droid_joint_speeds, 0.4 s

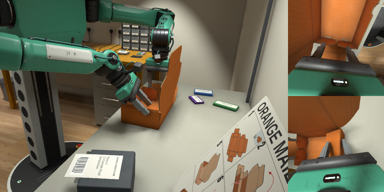R joints 83 30 -103 106 46 -46 75, 617 1 875, 49 43 -76, 42 -88 -23, 42. L joints 81 46 -92 109 80 -83 -11, 541 200 878, 2 -1 -100, -97 -26 -2, 71. Torso joints 616. Base. Camera 1009 -572 1213, -53 75 -39, 81 59 3

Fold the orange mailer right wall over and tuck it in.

[0.03, -0.24, -0.11, 0.00, -0.24, -0.66, 0.36, 0.78, 0.00, 0.00, 0.00, 0.00, 0.00, 0.00, 0.00, 0.34, -0.001, 0.000, 0.000, 0.000]
